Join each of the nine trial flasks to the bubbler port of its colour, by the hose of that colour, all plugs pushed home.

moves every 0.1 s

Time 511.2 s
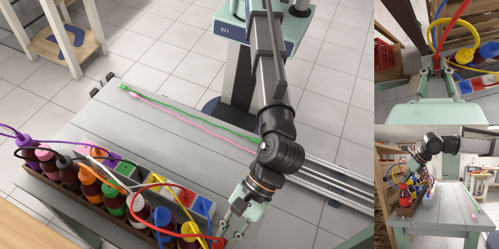C553 R519662294453570446424499565015e548623349

hold
hold
R500499500
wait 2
R500499500500500500512
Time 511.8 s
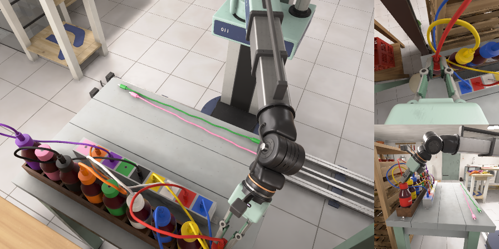C553 R519662294453571447424499565015e548623349

hold
hold
hold
R503499503
R507495509
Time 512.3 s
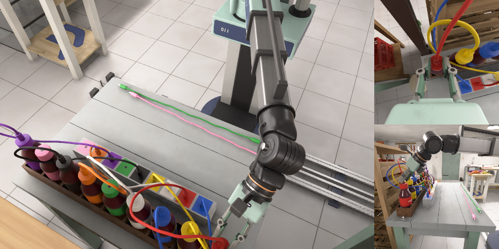C553 R519662294453571447424499565027e548622349

R514490519501499500500
R521484532502498500500
R520481548506496501500
R511482564510494502500
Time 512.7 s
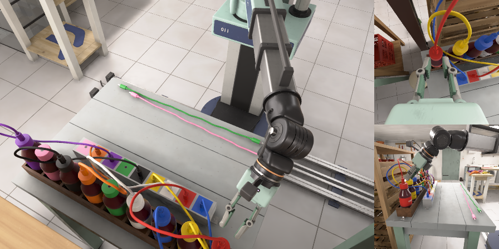C553 R525657303454572448423497563027e553618357

R498487576515490503500
R487492582520487504500
R479496583524484504500
R474499582526483505500
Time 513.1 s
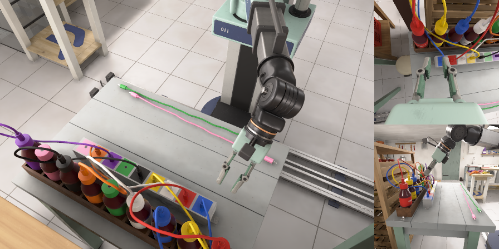C553 R522654328457580457416482551027e549612378

R470502581527483505500
R466505580528483505500
R462509578528483505500
R457513575528482505500
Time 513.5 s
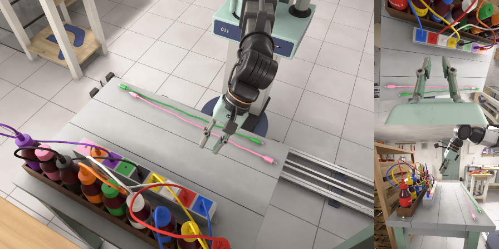C553 R512655355460588474409466525027e540609394

R453517573528482505500
R450519570528482505500
R449520569528483505500
R449521568528483505500
